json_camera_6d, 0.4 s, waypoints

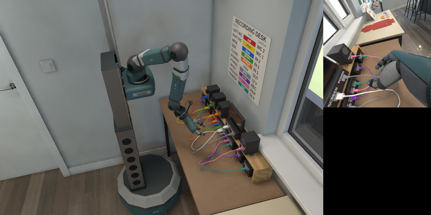R 255 136 1472, 85 31 43, -2 83 -55, 24, tips 15 20 124, 15 74 125, 7 44 74. Base. Camera 1219, -9 -79 -60
{"arm": {"position": [0.255, 0.136, 1.472], "rotation": [0.531, -0.459, -0.712, -0.025, 0.832, -0.554], "gripper": 0.024, "thumb": [0.015, 0.020, 0.124], "index": [0.015, 0.074, 0.125], "middle": [0.007, 0.044, 0.074]}, "base": [0.000, 0.000, 0.000]}

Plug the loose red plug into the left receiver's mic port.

{"arm": {"position": [0.211, 0.142, 1.449], "rotation": [0.499, -0.421, -0.758, -0.122, 0.832, -0.542], "gripper": 0.024, "thumb": [0.015, 0.020, 0.124], "index": [0.016, 0.074, 0.125], "middle": [0.006, 0.044, 0.073]}, "base": [0.000, 0.000, 0.000]}
